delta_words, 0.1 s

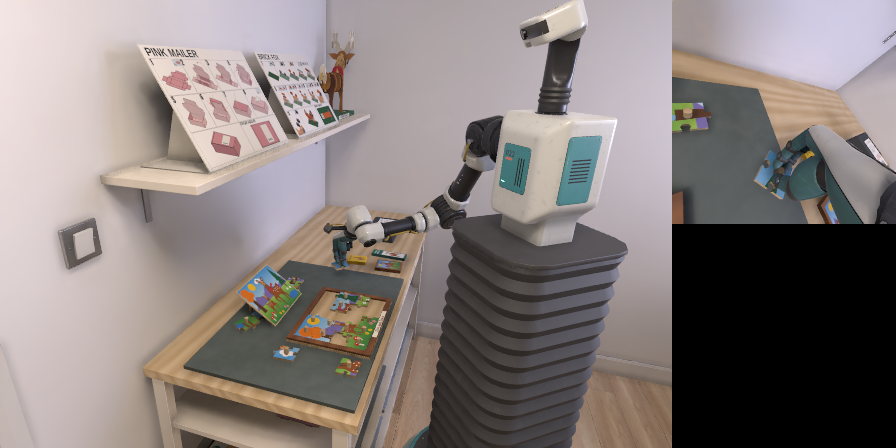R 26 662 1366, 0 100 0, -41 0 91, 4, tips 15 36 125, 24 54 126, 7 56 125, -10 41 60, -21 40 54. Base. Camera 742, 0 36 93, 100 -1 0

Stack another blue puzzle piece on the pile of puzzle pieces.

R left 55 down 1 near 2 ccw 21 close 4t501506498i499497499m500498499r500500500l500499501 B500500500
